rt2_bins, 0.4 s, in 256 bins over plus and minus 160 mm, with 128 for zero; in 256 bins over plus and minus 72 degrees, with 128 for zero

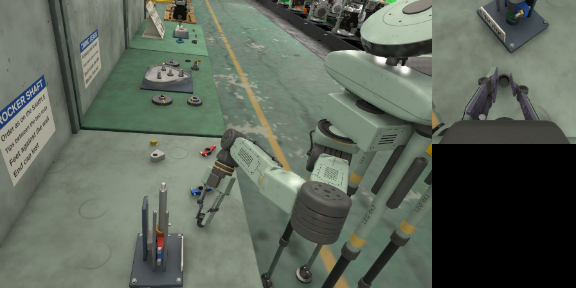R 607 -15 37, 44 37 -82, 64 -77 0, 25. Base. Camera 833 528 689, -33 -77 -55, -94 31 13

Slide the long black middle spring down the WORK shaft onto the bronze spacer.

0 129 128 141 128 128 128 255 128 128 128
